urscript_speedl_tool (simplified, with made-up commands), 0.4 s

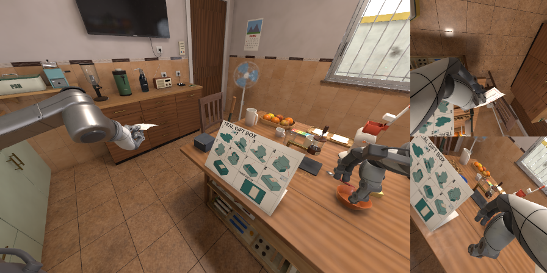R 355 287 220, 0 100 0, 43 0 90, 53, tips 13 16 134, 25 86 136, 7 85 135, -11 43 71. L -276 283 492, 13 9 99, 1 -100 9, 0, tips 17 -42 135, 26 -53 135, 6 -55 134, -11 -47 60. Base. Head 15 32. Camera 611, 0 54 84, 100 0 0

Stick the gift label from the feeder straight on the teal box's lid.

right: speedl(in_tool([0.000, 0.000, 0.000, 0.00, 0.00, 0.00]), a=5)
right: rq_move(124)
right: set_thumb([0.000, 0.000, 0.000])
right: set_index([0.000, 0.000, 0.000])
right: set_middle([0.000, 0.000, 0.000])
right: set_ring([0.000, 0.000, 0.000])
left: speedl(in_tool([0.000, 0.000, 0.000, 0.00, 0.00, 0.00]), a=5)
left: rq_move(255)
left: set_thumb([0.000, 0.000, 0.000])
left: set_index([0.000, 0.000, 0.000])
left: set_middle([0.000, 0.000, 0.000])
left: set_ring([0.000, 0.000, 0.000])
set_base([-0.091, -0.154, -0.007])
set_head([0.00, 0.00])
